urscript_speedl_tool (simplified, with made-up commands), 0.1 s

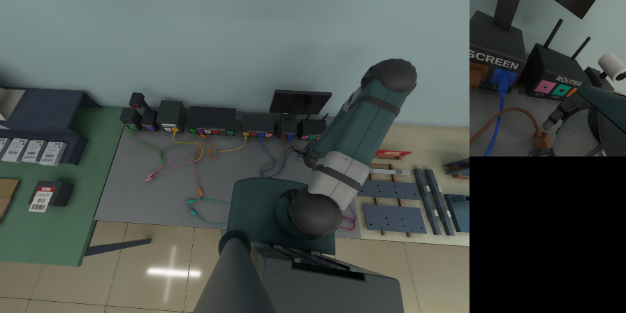R 359 879 363, -11 99 9, 66 1 75, 19, tips 16 23 124, 15 71 125, 7 43 74. Base. Head 9 69. Camera 903, 0 93 36, 100 0 0

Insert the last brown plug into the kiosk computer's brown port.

speedl(in_tool([0.000, 0.000, 0.000, 0.00, 0.00, 0.00]), a=5)
rq_move(216)
set_thumb([0.001, 0.042, 0.000])
set_index([0.000, -0.038, 0.000])
set_middle([0.000, 0.000, 0.000])
set_base([0.000, 0.000, 0.00])
set_head([0.00, 0.00])
